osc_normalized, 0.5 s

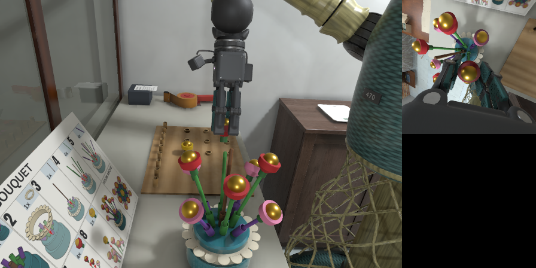R 617 84 1073, 5 32 -95, -13 -94 -32, 40. Base. Camera 778 611 1324, -18 -87 -45, -98 17 6

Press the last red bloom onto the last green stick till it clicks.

[-0.017, 0.042, -0.122, 0.000, 0.000, 0.000, 0.46, 0.000, 0.000, 0.000]
